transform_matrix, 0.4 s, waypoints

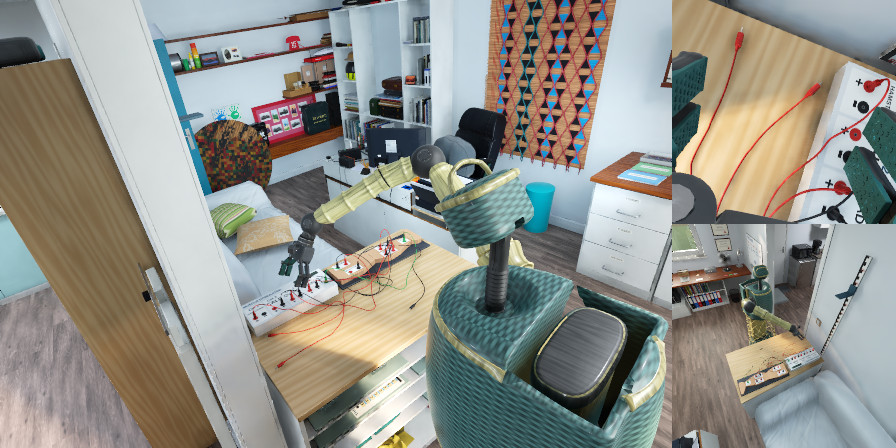R 808 84 1090, 2 58 -81, 100 -4 0, 100. Base. Camera -257 654 1954, 69 -54 -48, -66 -74 -13
matrix: 0.036 0.999 0.024 0.808 0.812 -0.043 0.582 0.084 0.582 -0.001 -0.813 1.090; gripper: 0.100
base: 0.000 0.000 0.000

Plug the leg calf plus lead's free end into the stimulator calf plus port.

matrix: 0.229 0.947 0.224 0.786 0.662 -0.320 0.677 0.105 0.713 -0.006 -0.701 1.042
